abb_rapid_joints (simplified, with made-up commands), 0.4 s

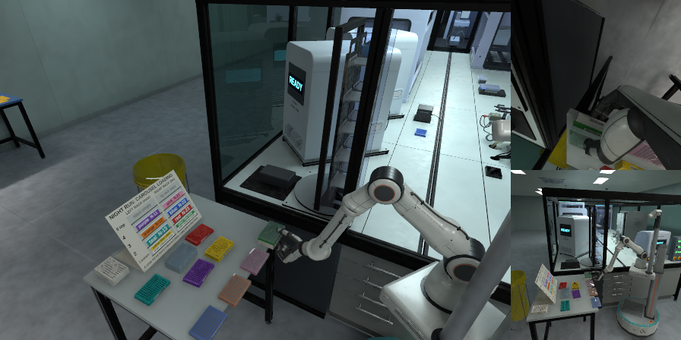R joints -41 47 112 -152 41 -27, 669 345 26, 97 24 -1, -1 -1 -100, 44, tips 22 34 176, 34 100 178, 9 100 178, -14 62 79, -32 60 72. Torso joints 584. Base. Camera -278 897 1094, 77 -35 -53, -42 -91 -1
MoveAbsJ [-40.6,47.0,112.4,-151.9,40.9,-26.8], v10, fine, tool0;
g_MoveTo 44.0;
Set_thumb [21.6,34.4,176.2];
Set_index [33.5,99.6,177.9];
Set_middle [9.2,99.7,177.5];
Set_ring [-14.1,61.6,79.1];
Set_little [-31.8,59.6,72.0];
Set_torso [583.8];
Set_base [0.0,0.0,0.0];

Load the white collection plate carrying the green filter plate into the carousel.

MoveAbsJ [-40.7,41.4,115.8,-149.4,39.0,-28.7], v100, fine, tool0;
g_MoveTo 29.3;
Set_thumb [23.7,59.6,169.2];
Set_index [31.7,85.5,174.8];
Set_middle [8.0,86.6,173.5];
Set_ring [-14.2,61.9,78.6];
Set_little [-32.2,59.6,72.3];
